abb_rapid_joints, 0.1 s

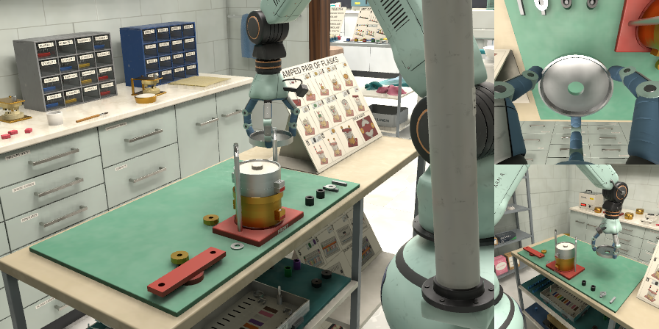R joints 20 22 100 3 51 -82, 461 -168 152, 1 -1 -100, 49 87 0, 98, tips 0 -59 147, 50 27 147, -48 27 147. Torso joints 290. Base. Camera -246 839 499, 58 -75 -32, -80 -60 -4
MoveAbsJ [19.8,22.0,99.7,2.6,51.2,-81.7], vmax, fine, tool0;
g_MoveTo 97.7;
Set_thumb [0.0,-58.6,146.9];
Set_index [49.9,27.1,146.6];
Set_middle [-48.3,26.5,146.7];
Set_torso [289.6];
Set_base [0.0,0.0,0.0];

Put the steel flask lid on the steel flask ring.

MoveAbsJ [17.8,17.3,101.5,2.3,54.2,-79.6], vmax, fine, tool0;
g_MoveTo 82.8;
Set_thumb [0.0,-36.1,145.1];
Set_index [16.7,10.1,140.6];
Set_middle [-15.5,9.4,139.7];
Set_base [-0.1,0.0,0.0];
